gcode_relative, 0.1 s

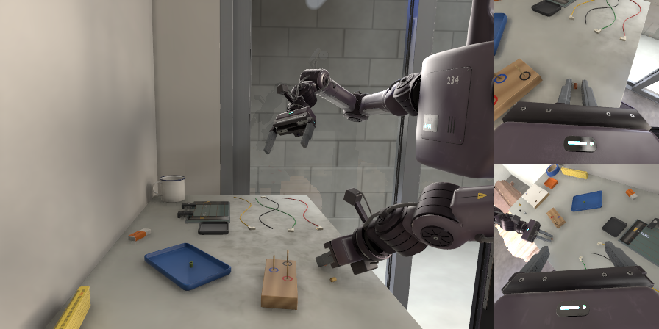R 461 -165 224, 36 66 -66, 73 -64 -24, 110. L 410 96 15, 36 -73 -58, -90 -44 0, 18. Camera 614 761 330, -5 -98 -17, -100 5 1

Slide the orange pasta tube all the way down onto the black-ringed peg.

T2 G91 G1 X0.2 Y-0.3 Z-0.2 A-0.2 B0.0 C0.0 S16.8
